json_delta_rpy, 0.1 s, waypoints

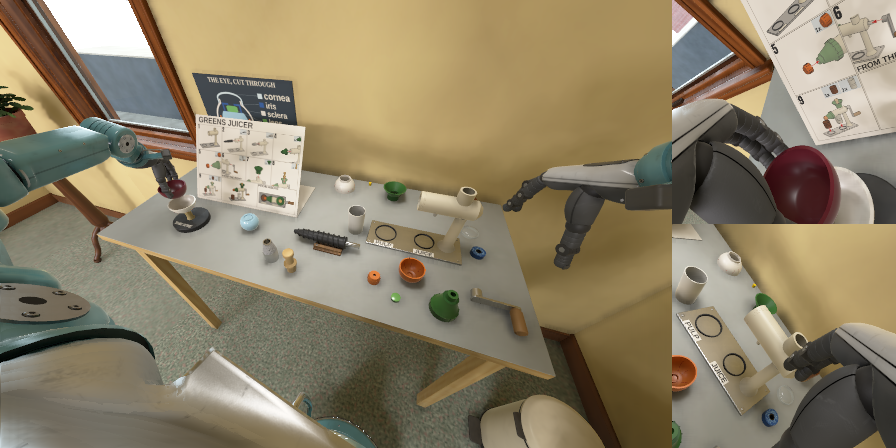R 487 -123 295, 0 0 -100, 87 49 0, 96, tips 15 -12 123, 21 106 124, 4 106 125. L 402 751 147, 0 1 -100, -68 -74 -1, 68, tips 15 -5 125, 21 -88 125, 4 -87 125. Base. Camera 128 38 544, 63 33 -70, 46 -89 0

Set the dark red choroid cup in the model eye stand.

{"right": {"position": {"x": 0.0, "y": 0.1, "z": -0.1}, "thumb": {"thumb_x": 0.0, "thumb_y": 0.1, "thumb_z": 0.0}}, "left": {"position": {"x": -0.1, "y": -1.5, "z": -33.0}, "rotation": {"roll": -0.1, "pitch": 0.1, "yaw": 0.3}, "grip": 0.55, "thumb": {"thumb_x": 0.8, "thumb_y": -14.0, "thumb_z": 0.0}, "index": {"index_x": -0.5, "index_y": 9.5, "index_z": 0.0}, "middle": {"middle_x": 0.2, "middle_y": 5.2, "middle_z": -0.5}}}
